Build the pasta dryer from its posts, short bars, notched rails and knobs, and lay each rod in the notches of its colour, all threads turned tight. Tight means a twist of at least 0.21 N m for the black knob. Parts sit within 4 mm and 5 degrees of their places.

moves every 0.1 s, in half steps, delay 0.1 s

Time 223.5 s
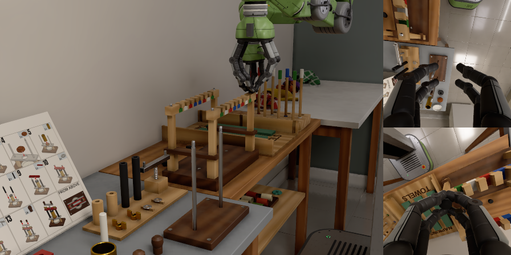C515 R549570635500600501420501440000t519494646i518504646m482506647r482496646e611501683 L540545539501600500591499459034t518525646i518475646m482475646r482525646e588501598

R507498505500558500500t499522487i500468478m500465477r500532478
Rt499525485i500465474m500462473r500535474
R505498503t499526484i500463473m500461472r500537473
Rt499520489i500470481m500468480r500530481
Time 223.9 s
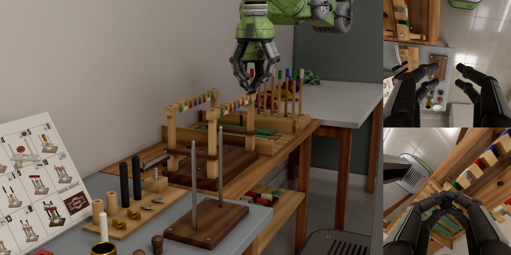C515 R549570635500600501404501472000t519494646i518504646m482506647r482496646e611502683 L540545539501600500591499459034t518525646i518475646m482475646r482525646e588501598

Rt499518490i500472483m500470482r500528483
Ri500473483m500471482r500527483
Rt499510494i500484490m500482489r500516490
Rt499495499i500503498m500501497r500497498
R507498505501498502500t499487500i500515500m500514499r500485500
R507498505501492502500t499486501i500516501m500514500r500483501
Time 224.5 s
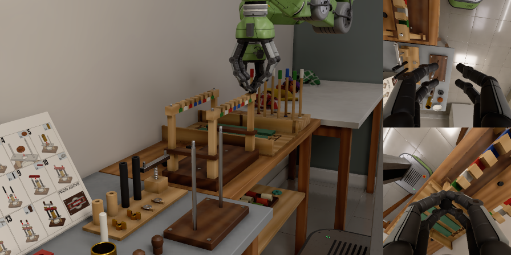C515 R549570635500600501404501472000t519492645i518504645m482506646r482495646e611502683 L540545539501600500591499459034t518525646i518475646m482475646r482525646e588501598

R507496502500480500500t499487502i500514502r500484501
R508498504500462500500t499491502i500506501r500487501
R505496503500432500500t500498500r500496500
R507498505500406500500t500502500r500501500
